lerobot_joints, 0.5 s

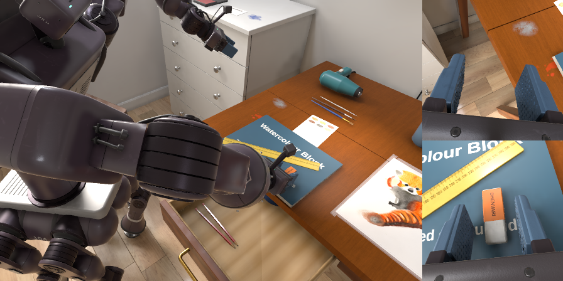R joints 127 42 -130 93 -33 -30 -30, 800 -7 141, 62 62 -47, 71 -71 0, 46. L joints 82 122 -74 138 25 -43 -81, 607 449 297, 78 16 -60, 21 -98 1, 56. Torso joints 101. Camera 655 -547 752, -9 73 -68, 99 12 0
{"right_j1.pos": 127.2, "right_j2.pos": 42.4, "right_j3.pos": -130.4, "right_j4.pos": 93.3, "right_j5.pos": -32.8, "right_j6.pos": -29.7, "right_j7.pos": -30.3, "right_grip.pos": 49, "left_j1.pos": 82.5, "left_j2.pos": 122.3, "left_j3.pos": -73.8, "left_j4.pos": 138.1, "left_j5.pos": 24.6, "left_j6.pos": -42.8, "left_j7.pos": -81.2, "left_grip.pos": 59, "t1.pos": 101.4}

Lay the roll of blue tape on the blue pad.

{"right_j1.pos": 128.3, "right_j2.pos": 45.5, "right_j3.pos": -129.0, "right_j4.pos": 96.8, "right_j5.pos": -30.3, "right_j6.pos": -29.1, "right_j7.pos": -35.5, "right_grip.pos": 49, "left_j1.pos": 82.5, "left_j2.pos": 122.4, "left_j3.pos": -73.7, "left_j4.pos": 138.2, "left_j5.pos": 24.7, "left_j6.pos": -42.8, "left_j7.pos": -81.2, "left_grip.pos": 59, "t1.pos": 101.1}
